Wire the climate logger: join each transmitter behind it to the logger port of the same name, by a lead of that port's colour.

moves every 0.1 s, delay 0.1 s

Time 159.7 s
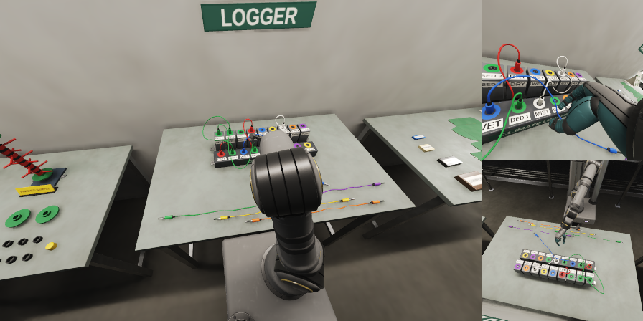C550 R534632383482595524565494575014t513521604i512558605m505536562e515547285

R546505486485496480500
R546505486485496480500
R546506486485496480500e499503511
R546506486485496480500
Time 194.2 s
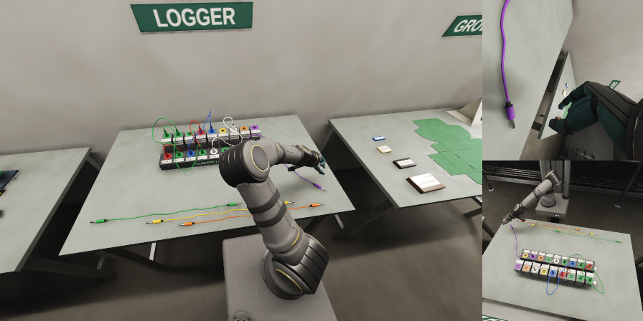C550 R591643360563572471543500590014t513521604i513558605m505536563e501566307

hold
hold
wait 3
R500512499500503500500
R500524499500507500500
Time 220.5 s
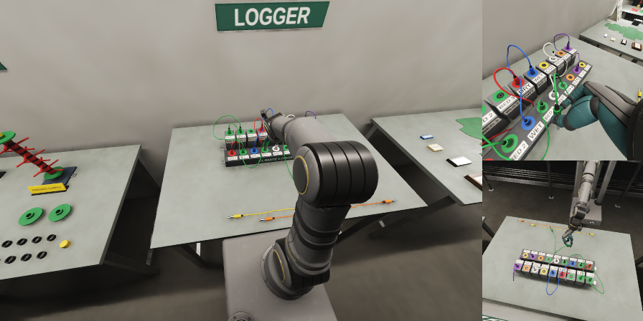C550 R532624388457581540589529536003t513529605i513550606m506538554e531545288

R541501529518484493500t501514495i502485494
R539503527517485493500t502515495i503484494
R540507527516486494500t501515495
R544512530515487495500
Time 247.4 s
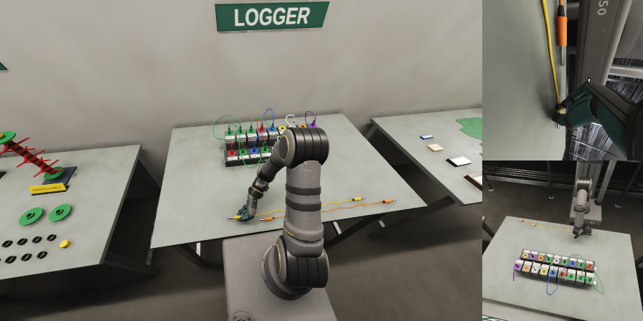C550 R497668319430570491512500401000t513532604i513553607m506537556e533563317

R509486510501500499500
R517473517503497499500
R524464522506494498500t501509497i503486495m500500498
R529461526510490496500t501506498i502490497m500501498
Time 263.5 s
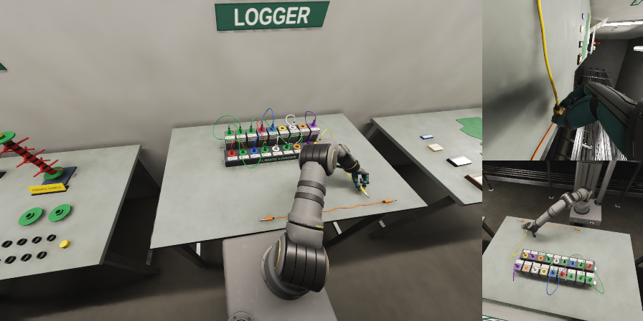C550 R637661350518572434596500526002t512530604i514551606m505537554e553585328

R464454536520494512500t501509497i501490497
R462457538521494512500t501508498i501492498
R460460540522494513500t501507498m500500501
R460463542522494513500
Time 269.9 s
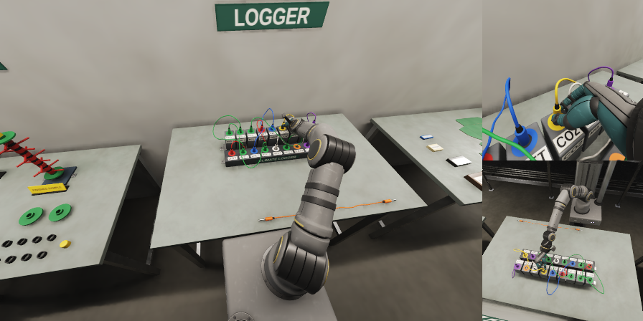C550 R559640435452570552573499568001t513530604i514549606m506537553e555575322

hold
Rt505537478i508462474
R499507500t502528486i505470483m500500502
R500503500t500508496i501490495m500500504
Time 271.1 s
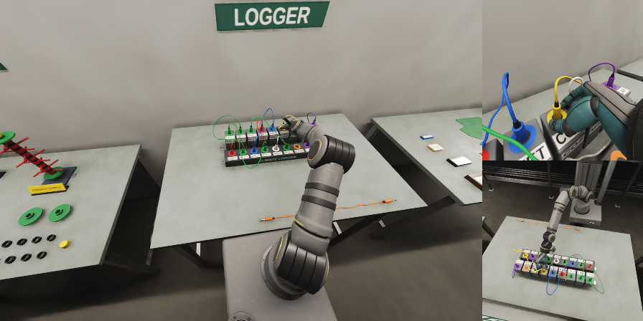C550 R559642435452571552573500568015t513520604i513558605m506537561e556575322

R513485487m500500501
R520472480
R524460476498501500500
R522453475494505502500
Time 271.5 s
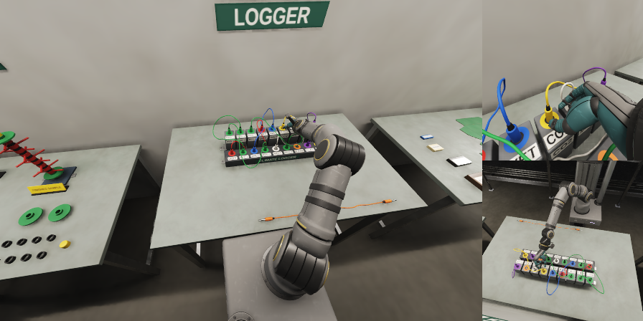C550 R563637431452571552573500568014t513521604i513558605m506537562e558572318

R517451474489510504500
R510459471485514505500
R503468467483516506500
R497479463482517506500e464477483
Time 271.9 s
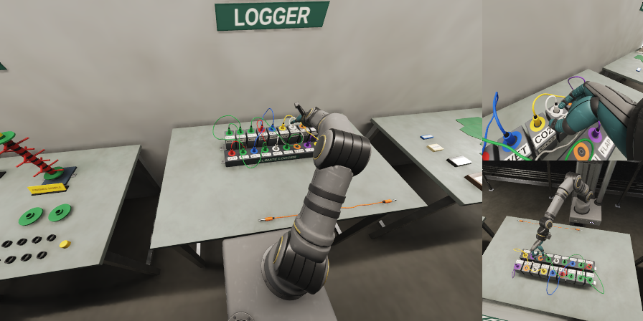C550 R568623422454575548579510560014t513521604i513558605m506537562e552561312

R493489460482518506500e470481482
R490497459481518506500
R489503459481518506500
R487506459481518506500
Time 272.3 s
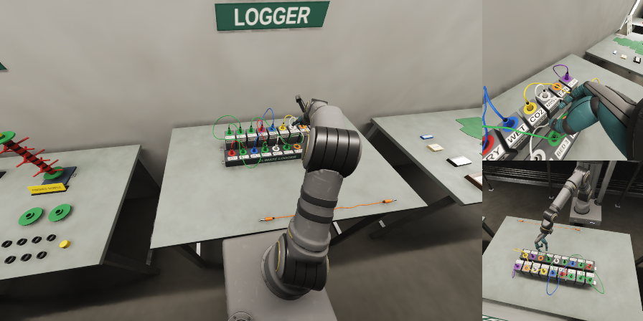C550 R566620410457580541587526541014t513521604i513558605m506537562e541555306

R487508460481518506500
R486508460481517505500
R486509460481517505500
R485509460481517506500
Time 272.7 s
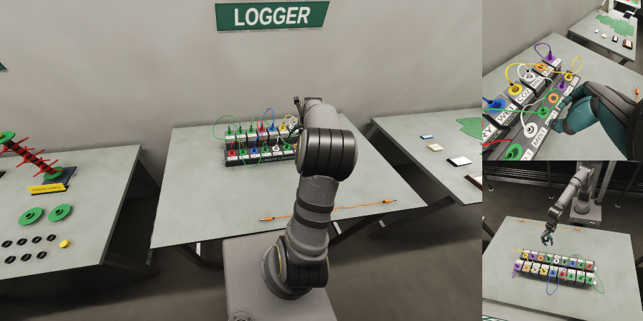C550 R561622397458585533591538518014t513521604i513558605m506537562e536551302

R485509460481517506500
R486509461481517506500
R486509461481517506500
R486508461481517506500
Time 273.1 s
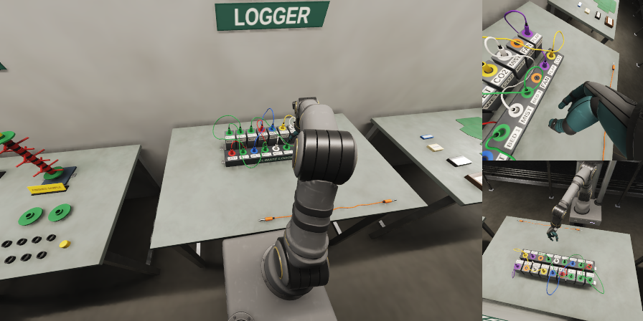C550 R557625384458588524589545493014t513521604i513558605m506537562e534550299

R486508461481517506500
R486509460481517506500
R487509461481517507500
R487509460481517507500
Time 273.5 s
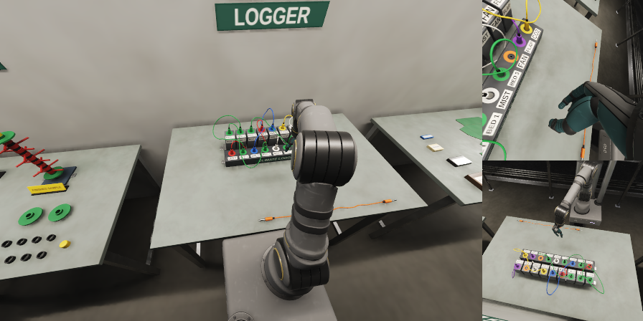C550 R552628371456589514582546467014t513521604i513558605m506537562e533549298

R487509461481517507500
R486508461481517506500
R486509461481516506500
R486509460481516506500
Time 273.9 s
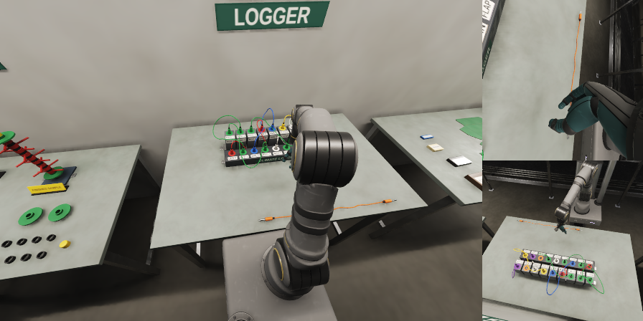C550 R548630358451587505571543444014t513521604i513558605m506537562e533549298

R487509460482517506500
R487510460482517506500
R488511461482517506500
R488513462481517507500
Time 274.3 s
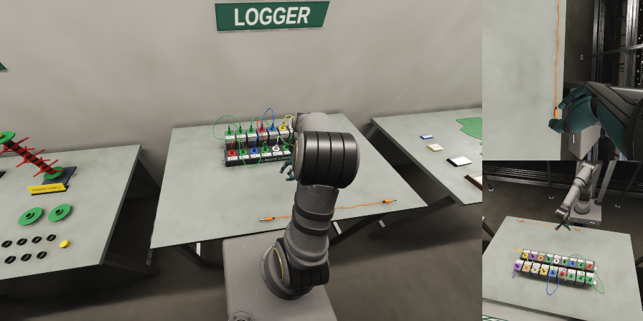C550 R543633345446584498556534424014t513521604i513558605m506537562e533549297

R488515463481517507500
R488518464481517507500
R489522465482517506500
R489525466482517506500
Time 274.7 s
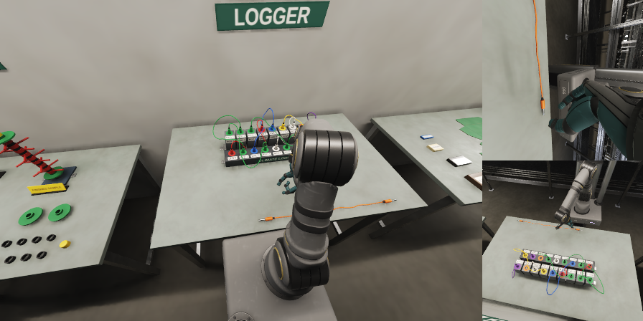C550 R539638333439579492538521410014t513521604i513558605m506537562e533550299

R490528467482516506500
R490532468484515506500
R491535469487512505500
R492532475491508503500
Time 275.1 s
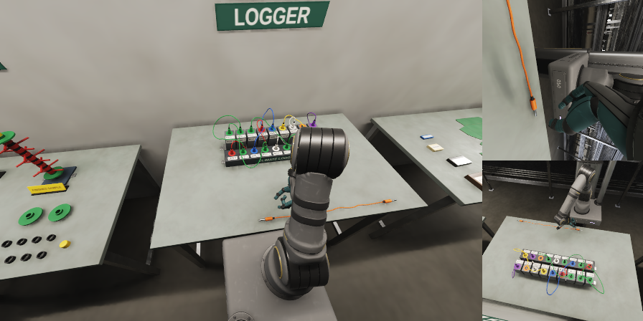C550 R535647323432573490521505402014t513521604i513558605m506537562e534553304

R494526481
R496517489
R498509494
hold
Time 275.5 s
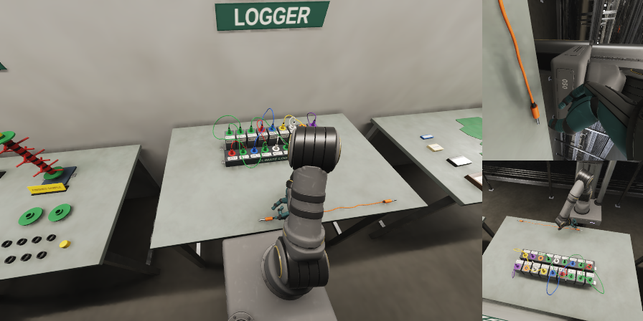C550 R533655317430571489516500401014t513521604i513558605m506537562e535556310

hold
hold
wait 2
R497508500500501500500
R494516500500502500500
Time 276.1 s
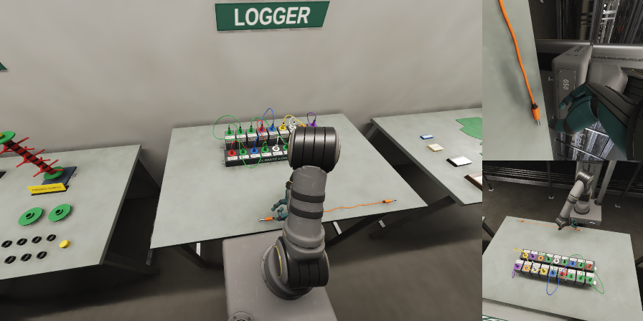C550 R533656316430571489516500401014t513521604i513558605m506537562e535557310

R492525499500503500500
R492530499500503500500
R494529499
R496524499
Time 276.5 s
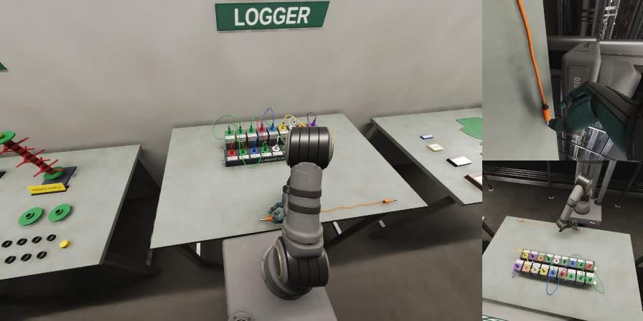C550 R531663316430571491513500401014t513521604i513558605m506537562e535560314

R498515500
hold
hold
Rt501503500i500498500
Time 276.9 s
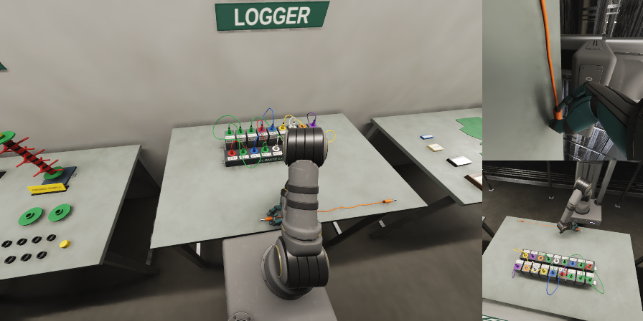C550 R530668316430571491512500401014t512521604i513558605m506537562e535564318

Rt501505500i500496500
hold
R500501500t501505500i500495500
Rt501505500i501494500
Rt501505500i501494500
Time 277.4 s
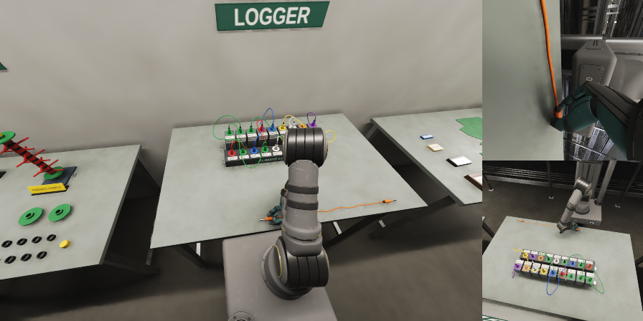C550 R530668316430571491512500401009t512525605i512556606m506537562e535564318

R500502501t501505500i501493500
Rt501505500i501492499
Rt500505500i501490499
Rt501503499i501492498
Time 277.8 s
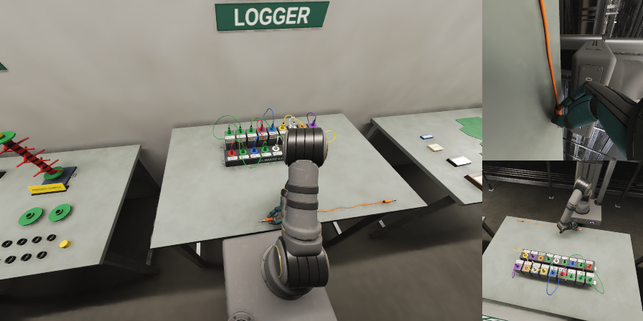C550 R530668316430571491512499401004t512529605i512554607m506537562e535564318

Rt501507497i502487496m500500499
Rt502512495i503482493m500500497
Rt502513495i504481493
Ri503481493m500500497
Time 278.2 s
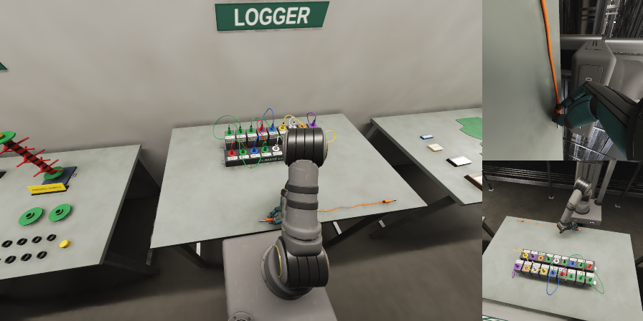C550 R530668316430571490512499401001t512531604i513553607m506537561e535564318

R500502502m500500497
hold
Rm500500497
hold
hold
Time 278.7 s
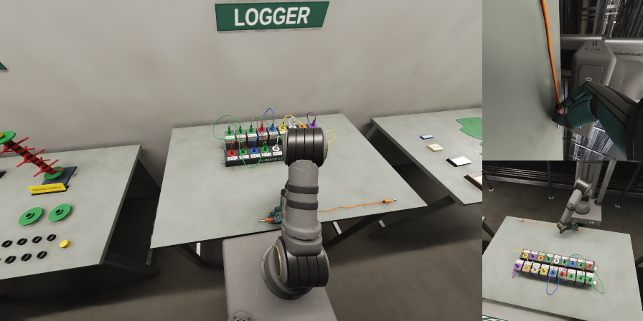C550 R530668316430571491512499401001t513532604i513553606m506537555e535564318

R502494506t501512496m500500498
R504485511502500499500
R507472517504497499500
R510463522507494497500t501509497i502487496m500501499
R512462525511489496500t501506498i502491497m500500499
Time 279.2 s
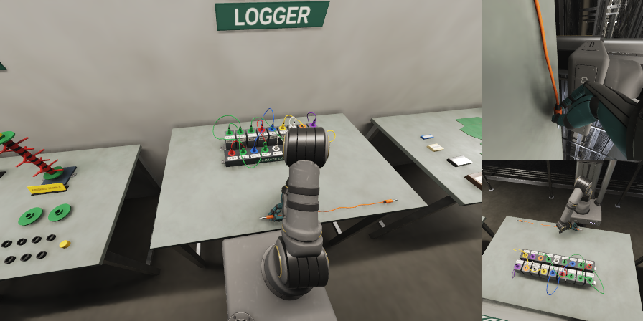C550 R531665318430571491513501401002t512530605i513551606m506537554e535562316

R512466526515486495500t501507498m499500500
R512470525517484494500i501492498
R512474526518483494500m500500501
R513476527518483494500
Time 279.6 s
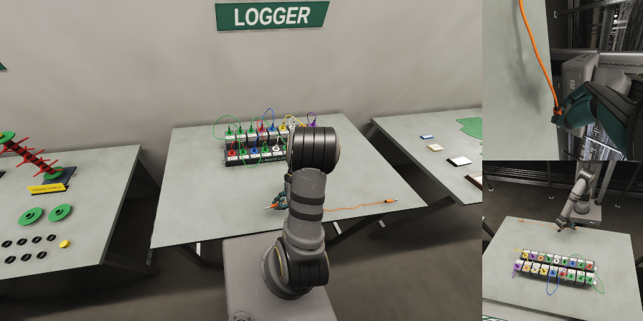C550 R535654326435576493526514404003t512529605i513551606m505538553e533554307

R513478529518483494500m500500501
R514480530518483493500
R514481530518483493500
R514483530518483493500
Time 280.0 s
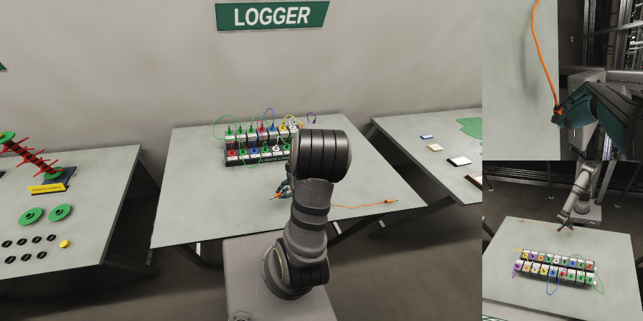C550 R539647335442581497545529415003t512529605i513551606m505538554e532550300

R514483531518483493500
R514483531518483493500
R514483531518482493500
R515483530518482494500
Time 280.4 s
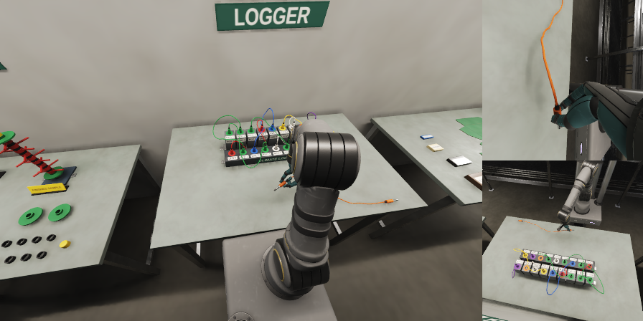C550 R544642345448585503562540432003t512529605i513551606m505538554e532548295

R515484530518482494500
R515484530518483493500
R515484531518483493500
R515483531518483493500
